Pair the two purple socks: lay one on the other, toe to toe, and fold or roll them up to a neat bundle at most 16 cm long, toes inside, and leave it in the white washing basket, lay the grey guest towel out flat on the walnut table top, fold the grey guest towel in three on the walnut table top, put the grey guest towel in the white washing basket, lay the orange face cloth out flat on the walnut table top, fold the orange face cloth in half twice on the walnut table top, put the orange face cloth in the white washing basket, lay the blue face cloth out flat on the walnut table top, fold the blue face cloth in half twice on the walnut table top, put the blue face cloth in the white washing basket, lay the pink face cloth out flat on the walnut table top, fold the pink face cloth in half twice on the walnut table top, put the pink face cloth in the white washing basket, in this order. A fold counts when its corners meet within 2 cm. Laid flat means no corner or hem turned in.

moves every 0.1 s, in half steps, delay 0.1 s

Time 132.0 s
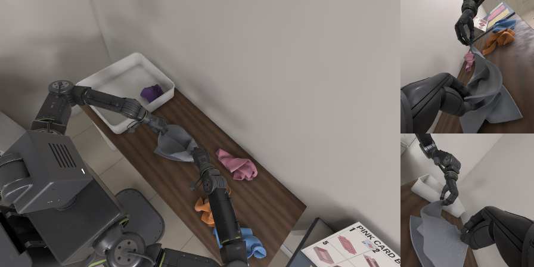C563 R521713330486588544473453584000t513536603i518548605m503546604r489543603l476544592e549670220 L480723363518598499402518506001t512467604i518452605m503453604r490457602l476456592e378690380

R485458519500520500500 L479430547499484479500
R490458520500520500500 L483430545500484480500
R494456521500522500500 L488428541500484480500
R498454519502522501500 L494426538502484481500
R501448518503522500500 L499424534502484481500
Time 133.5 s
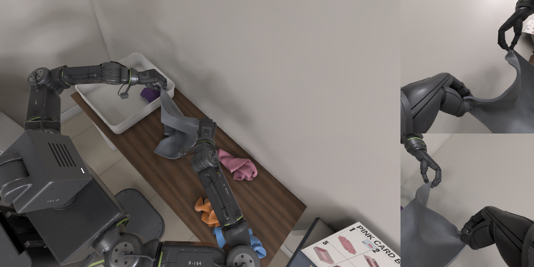C563 R527672347506581558509442581000t513536603i518548605m503546604r489543603l476544592e550663233 L484672387555582514421557479001t512466603i518452605m503453605r490457602l476456592e372676381

R519420525514514498500e499474527 L520420526506490482500
R519422522514514495500 L522422524505490484500
R520426523514514495500 L520424523505492484500
R521426521514514495500 L520426523505494484500
R521426521514514498500 L520426523505494484500
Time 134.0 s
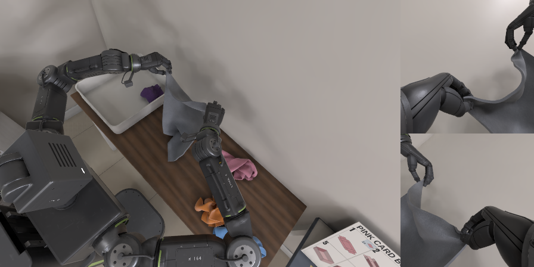C563 R532653353516574565517433572000t513536603i518548605m503546604r489543603l476544592e550657240 L490653394565573521430568477001t511466603i518452605m503453605r490457602l476456592e380675384

R521426521515512497500 L520428523505494486500
R521428521515512497500 L521428521505494486500
R520430520515510494500e495478526 L520430520505494486500e538480509
R519436517514510495500e493478525 L519436517504494488500
R516448512511508496500e494482521 L515450514505496491500
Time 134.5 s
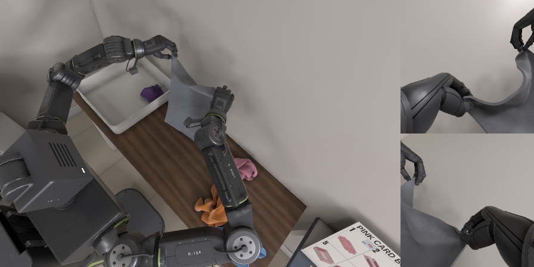C563 R537638358523567571520426564000t513536603i518548605m503546604r489543603l476544592e549652246 L495637400570566526438575476001t511466603i518452605m503453605r490457602l476456592e389671386

R511464509510506497500e496492515 L510464507503498492500
R506480502 L505480504
hold
R500496497
hold
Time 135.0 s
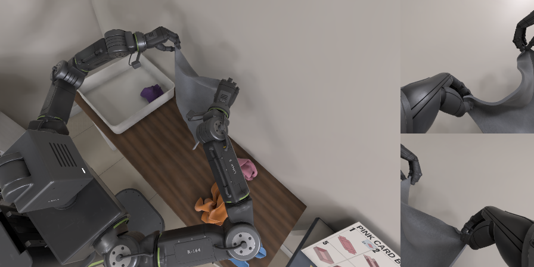C563 R539634359525564572521423561000t513536603i518548605m503546604r489543603l476544592e548651247 L496634401572564527440577477001t511466603i518452605m503453605r490457602l476456592e391670386

hold
hold
hold
hold
hold
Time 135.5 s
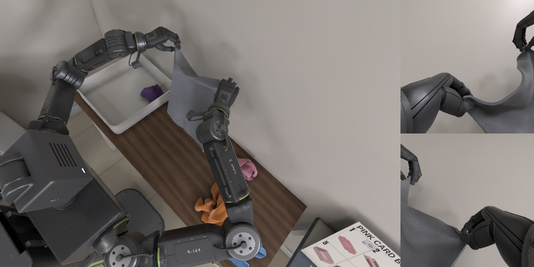C563 R539634360525564573521423561000t513536603i518548605m503546604r489543603l476544592e548651247 L496634401572564527440577477001t511466603i518452605m503453605r490457602l476456592e391670386

hold
hold
hold
hold
hold
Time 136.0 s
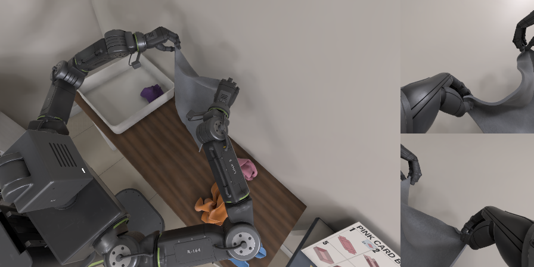C563 R539634360525564573521423561000t513536603i518548605m503546604r489543603l476544592e548651247 L496634401572564527440577477001t511466603i518452605m503453605r490457602l476456592e391670386

hold
hold
hold
hold
hold
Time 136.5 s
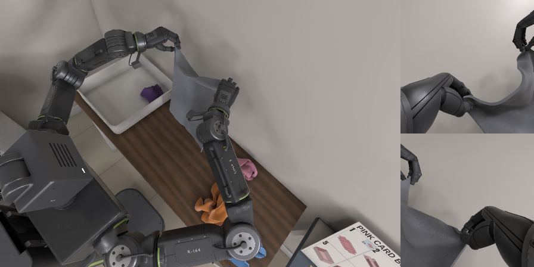C563 R539634360525564573521423561000t513536603i518548605m503546604r489543603l476544592e548651247 L496634401572564527440577477001t511466603i518452605m503453605r490457602l476456592e391670386

hold
hold
hold
hold
hold
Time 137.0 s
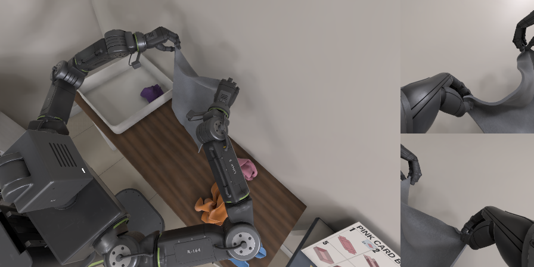C563 R539634360525564573521423561000t513536603i518548605m503546604r489543603l476544592e548651247 L496634401572564527440577477001t511466603i518452605m503453605r490457602l476456592e391670386

hold
hold
hold
hold
hold
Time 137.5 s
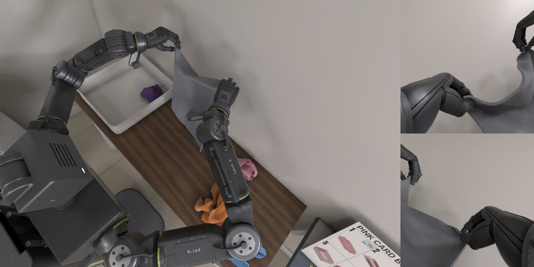C563 R539634360525564573521423561000t513536603i518548605m503546604r489543603l476544592e548651247 L496634401572564527440577477001t511466603i518452605m503453605r490457602l476456592e391670386

hold
hold
hold
hold
hold
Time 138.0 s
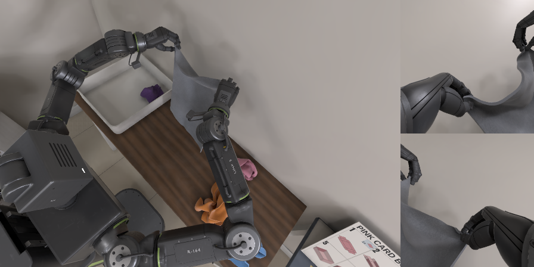C563 R539634360525564573521423561000t513536603i518548605m503546604r489543603l476544592e548651247 L496634401572564527440577477001t511466603i518452605m503453605r490457602l476456592e391670386

hold
hold
hold
hold
hold
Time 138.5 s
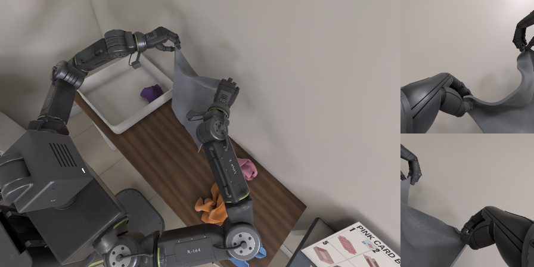C563 R539634360525564573521423561000t513536603i518548605m503546604r489543603l476544592e548651247 L496634401572564527440577477001t511466603i518452605m503453605r490457602l476456592e391670386

hold
hold
hold
hold
hold
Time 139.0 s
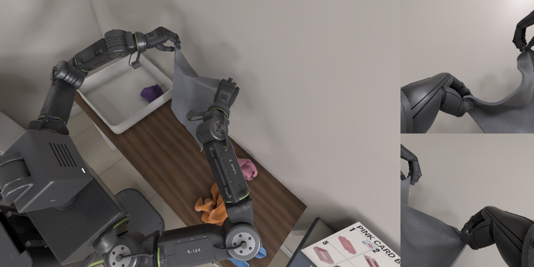C563 R539634360525564573521423561000t513536603i518548605m503546604r489543603l476544592e548651247 L496634401572564527440577477001t511466603i518452605m503453605r490457602l476456592e391670386

hold
hold
hold
hold
hold
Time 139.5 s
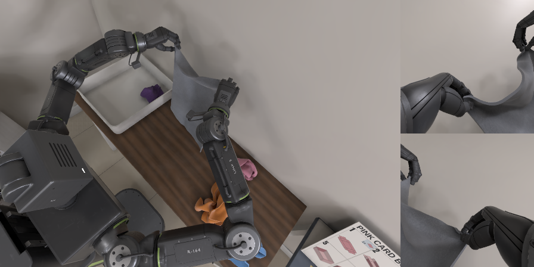C563 R539634360525564573521423561000t513536603i518548605m503546604r489543603l476544592e548651247 L496634401572564527440577477001t511466603i518452605m503453605r490457602l476456592e391670386

hold
hold
hold
hold
R504498501 L503498502
R511500506500502500500 L507498508500498500500
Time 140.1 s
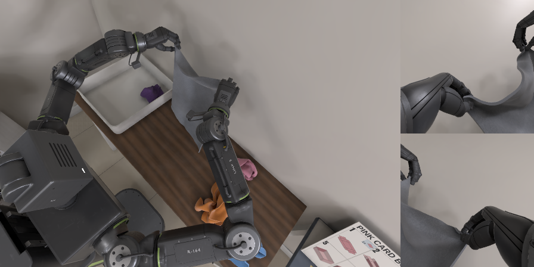C563 R539634360525564572521423561000t513536603i518548605m503546604r489543603l476544592e548651247 L496634401572564527440577477001t511466603i518452605m503453605r490457602l476456592e391670386

R521500516500504500500 L515498519500496500500
R529500522500504500500 L522498527500494500500
R535500527500506500500 L526500535500494500500
R536500528500506500500 L528500536500492500500
R535500527500508500500 L529500535501492498500
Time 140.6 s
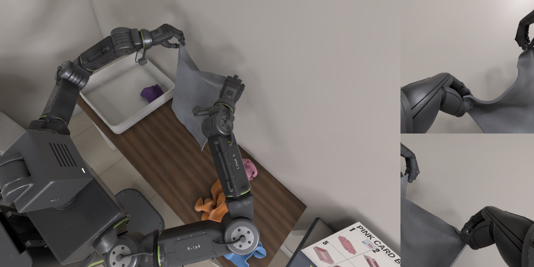C563 R546634365527565571523424560000t513536603i518548605m503546604r489543603l476544592e548651251 L501634408570565530441576474001t511466603i518452605m503453605r490457602l476456592e397670386

R532500527501508498500 L528500532503492500500
R530500526501508498500 L525500530503492500500
R529502525501506498500 L524502528500492500500
R527502524500506500500 L522502527500494500500
R526502522500508500500e492494524 L523502525500494500500
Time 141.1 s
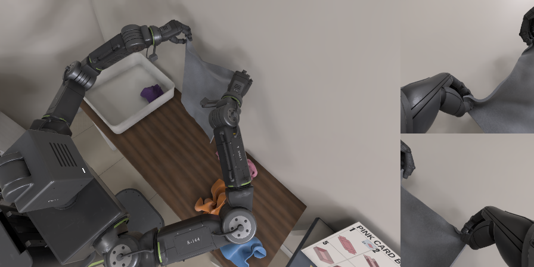C563 R554635372531565570526424559000t513536603i518548605m503546604r489543603l476544592e546652257 L508635416568565534442576471001t511466603i518452605m503453605r490457602l476456592e404669386

R524504521500508500500 L523502523501494498500
R523504520501508498500 L521504521501492498500
R521506519 L520506520500492500500
R519506517500506500500 L520508520500492500500
R518508516500506500500 L518506519500494500500
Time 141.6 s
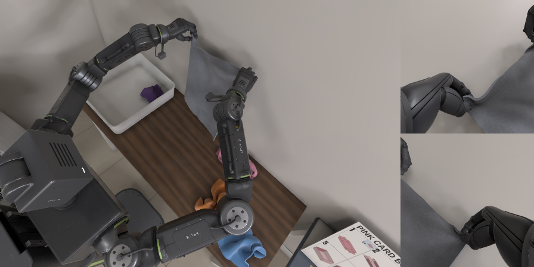C563 R559637377535565568529424558000t513536603i518548605m503546604r489543603l476544592e545651262 L513637421567565537444576468001t511466603i518452605m503453605r490457602l476456592e409669385

R516506515502506501500 L516506515501494498500
R511504511503506500500 L511504511
R508502506 L508504506500496500500
hold
hold
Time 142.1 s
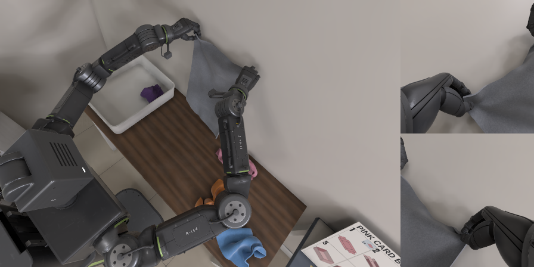C563 R561638379537564567531423556000t513536603i518548605m503546604r489543603l476544592e544653265 L515638424566565539445576466001t511466603i518452605m503453605r490457602l476456592e412669385

hold
hold
hold
L498498496
hold
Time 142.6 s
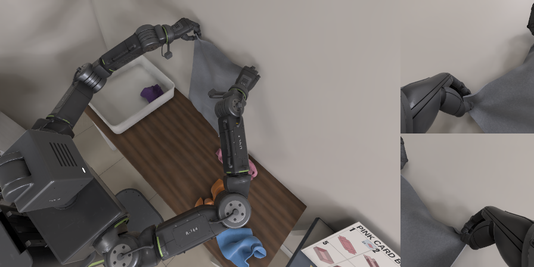C563 R561638379537564567531423556000t513536603i518548605m503546604r489543603l476544592e544653265 L515638424566565539445576466001t511466603i518452605m503453605r490457602l476456592e412669385

hold
L498496496
hold
hold
hold
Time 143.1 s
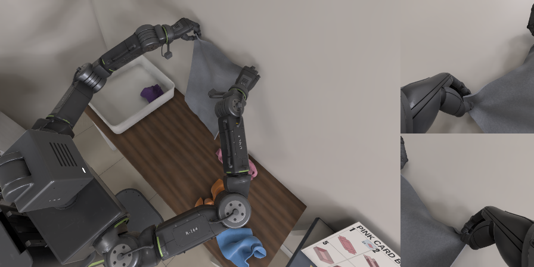C563 R561638379537564567531423556000t513536603i518548605m503546604r489543603l476544592e544653265 L515638424566565539445576466001t511466603i518452605m503453605r490457602l476456592e412669385

hold
hold
hold
hold
hold
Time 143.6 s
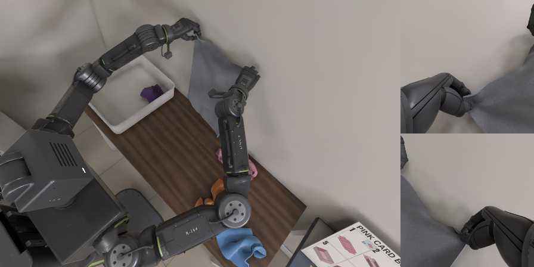C563 R561638379537564567531423556000t513536603i518548605m503546604r489543603l476544592e544653265 L515638424566565539445576466001t511466603i518452605m503453605r490457602l476456592e412669385

hold
hold
hold
hold
hold
